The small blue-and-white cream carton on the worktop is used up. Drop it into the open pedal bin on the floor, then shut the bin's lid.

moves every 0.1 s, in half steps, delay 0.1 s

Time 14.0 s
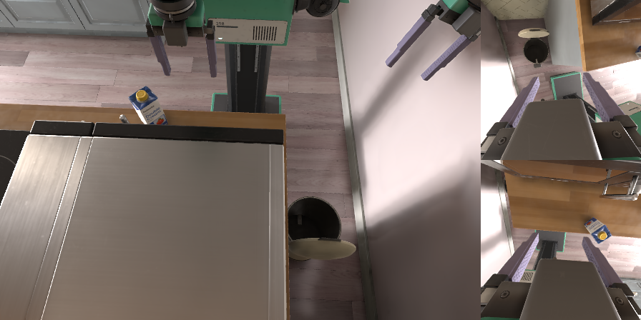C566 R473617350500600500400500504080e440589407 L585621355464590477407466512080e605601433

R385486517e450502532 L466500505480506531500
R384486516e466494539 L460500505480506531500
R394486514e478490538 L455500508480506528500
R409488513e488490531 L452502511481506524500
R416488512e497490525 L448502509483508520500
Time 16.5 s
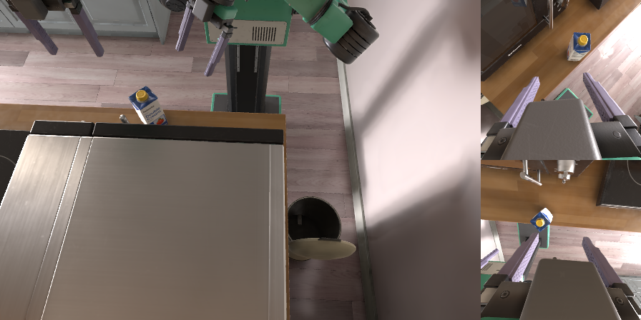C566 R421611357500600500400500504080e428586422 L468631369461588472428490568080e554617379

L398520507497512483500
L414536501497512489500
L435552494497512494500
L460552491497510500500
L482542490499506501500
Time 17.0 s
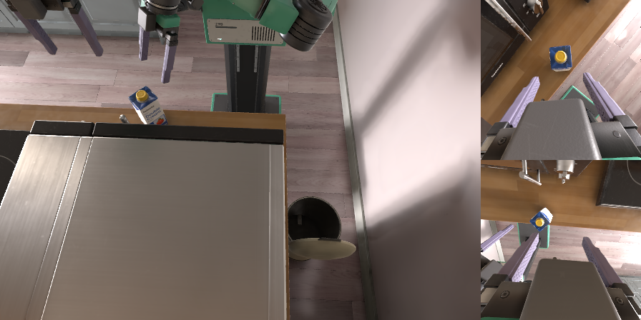C566 R420611357500600500400500504080e428586422 L447641369469591472434501575080e534617383

L494524494
hold
L501500501
hold
hold
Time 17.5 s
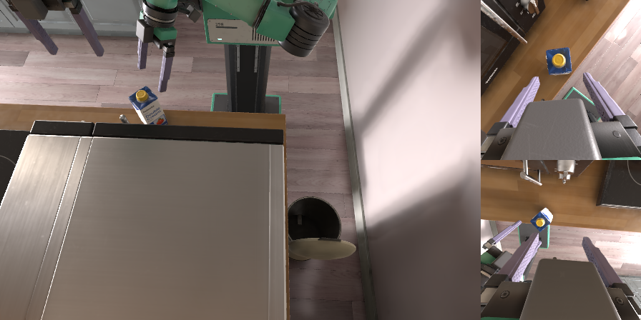C566 R421611357500600500400500504080e428586422 L446645368468591473435500576080e534618382

hold
hold
R506496503 L504496504
hold
R504498504
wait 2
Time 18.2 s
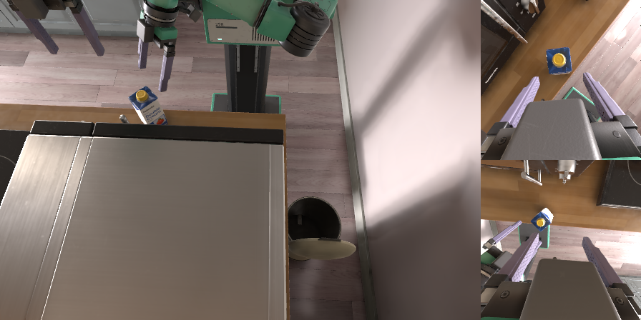C566 R421611357500600500400500504080e428586422 L446644368468591473435500576080e534618382

L499516496499498501500
L493534490499496501500
L486550486500494500500e492514497
L482558481500494500500
L480560480
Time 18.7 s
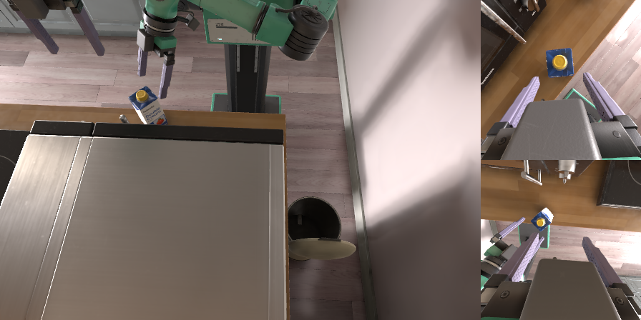C566 R421611357500600500400500504080e428586422 L444651366469591472433500574080e534621382

L480560483
L483554486
L487546487
L489536489
L492528491
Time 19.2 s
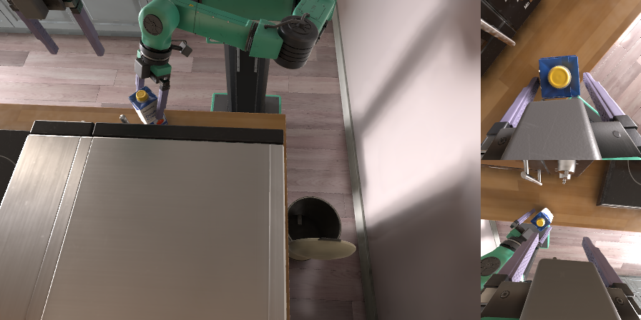C566 R421611357500600500400500504080e427586422 L439667361469591471432500573080e530628381

L497516497
L500504500
hold
hold
L503498503500500500497
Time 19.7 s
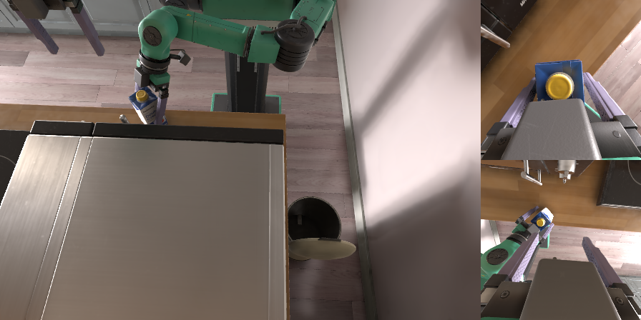C566 R421611357500600500400500504080e427586422 L438670360469591471432500573080e530629381

hold
L501498501500500500497
hold
L503498503500500500497
hold
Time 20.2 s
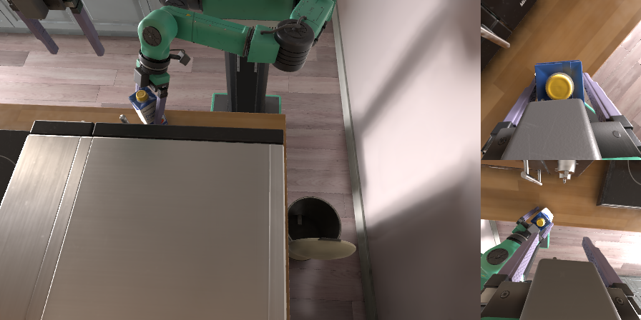C566 R421611357500600500400500504080e427586422 L438670360469591471432500573071e530629381

L503496503499500501497
hold
L501498501500500500497
hold
L501498501500500500497
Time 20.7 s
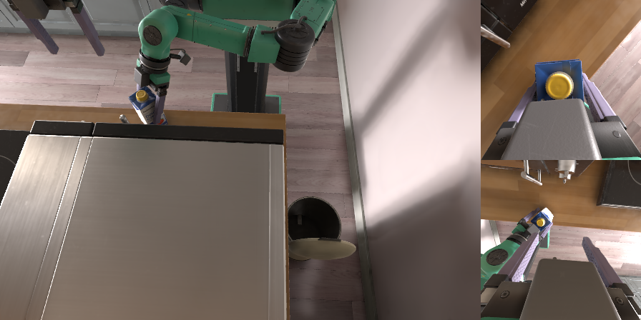C566 R421611357500600500400500504080e427586422 L438670360469591471432500573065e530629381

hold
L504498501500500500497
hold
L503498503500500500497
hold
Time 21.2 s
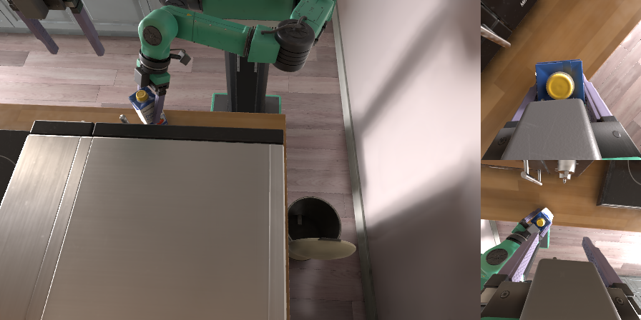C566 R421611357500600500400500504080e427586422 L438670360469591471432500573056e530629381

L501498501500500500497
hold
L501498501499500501497
hold
hold
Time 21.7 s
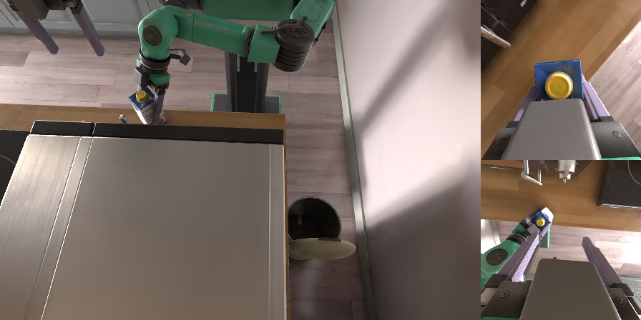C566 R421611357500600500400500504080e427586422 L438670360469590471432500573055e530629381

hold
L508480506500500500497
L515462507
L531450509500498500500
L551452509500494500500
L578460505501490499500e561482485
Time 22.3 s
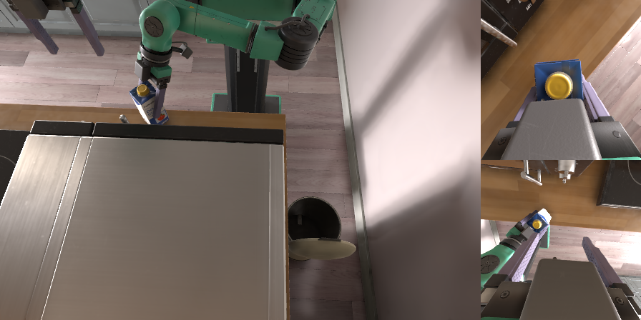C566 R421611357500600500400500504080e427586422 L442663361469590470431500573055e535626380

L599470504501486499500e579486484
L612480503504484499500
L616488501506484497500
L616494501507484496500
L617500503509484492500
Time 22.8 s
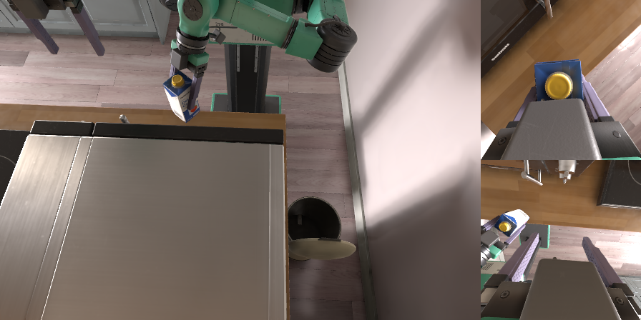C566 R421611357500600500400500504080e427586422 L468657361473591469423499564055e558626377

L619504501509486492500
L617504500510486493500
L617502500510484493500
L617502500510484493500e586502533
L617504497510484493500e590488546
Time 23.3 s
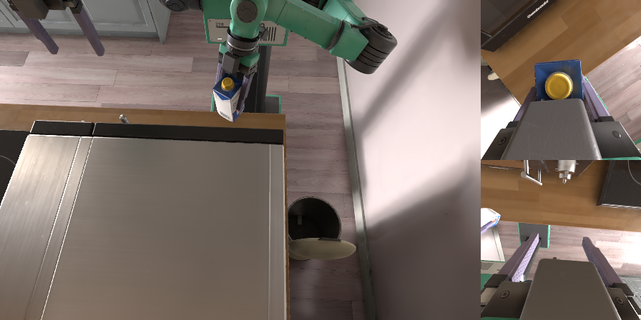C566 R421611357500600500400500504080e427586422 L499657361482594473415499553055e581629382

L617504491510484493500e583494550
L616504484510484493500e572504550
L612504477509484494500
L611504470507484496500
L608506464507484496500
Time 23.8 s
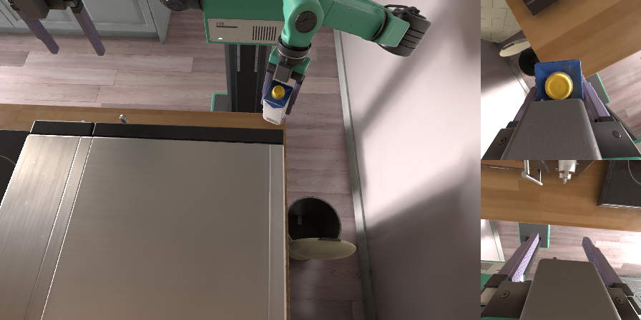C566 R421611357500600500400500504080e427586422 L528658356489597478408499540055e600630395

L605508459507484496500
L602512453504484496500
L597528453504482496500
L590544454504482496500
L574566458503482497500
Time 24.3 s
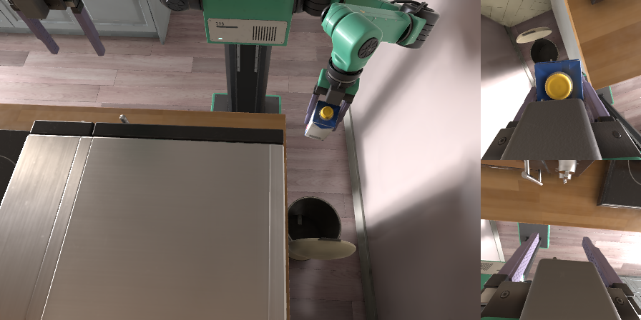C566 R421611357500600500400500504080e427586422 L555663344494598482403499526055e607634403

L560584464501480499500
L541598474501482499500
L527604479499484499500
L517608483499484499500
L513610485499484499500
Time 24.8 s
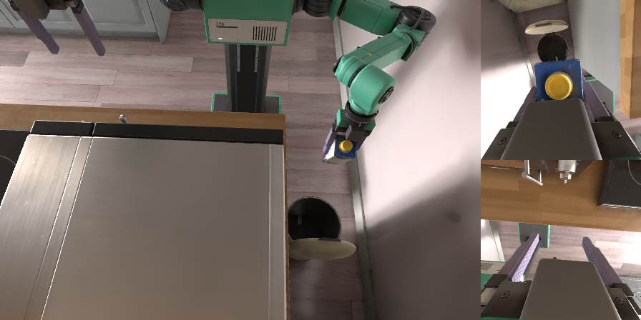C566 R421611357500600500400500504080e427586422 L567687335498599484401500510055e609642407

L513610485499484499500
L513610485497484500500
L511612486497484500500
L511612486497486500500e486528486
L511610486497486500500
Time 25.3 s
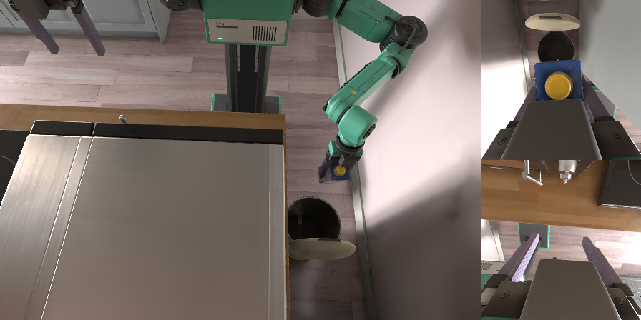C566 R421611357500600500400500504080e427586422 L571716331501599484400500496055e607650405

L513608485497486500500
L511610486496486499500
L513610485493488499500
L513610485489490500500
L514610486486492497500
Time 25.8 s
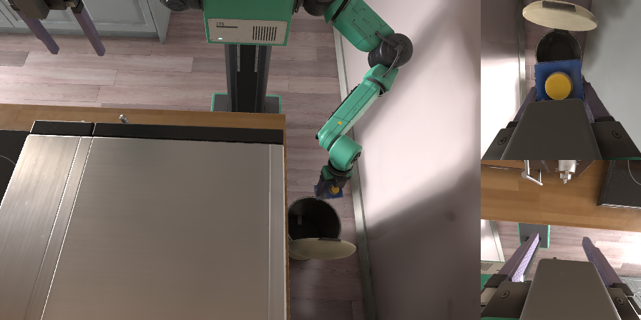C566 R421611357500600500400500504080e427586422 L575745327504598481401500484055e601660401

L516610487483494497500
L514608486480496497500e460550494
L514600489480498497500
L511586489480500497500
L509566494483500497500
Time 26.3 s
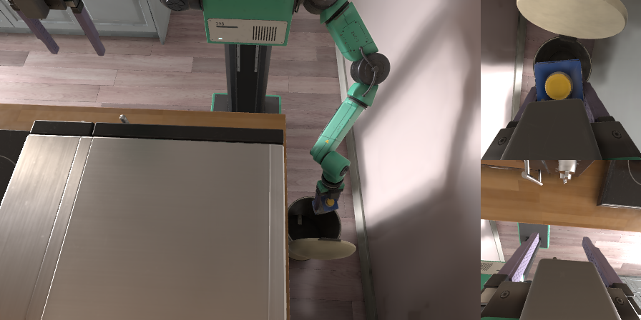C566 R421611357500600500400500504080e427586422 L579773323507594468402500479055e590674400

L504544496487500498500
L501522499493500499500
hold
L499500501
hold
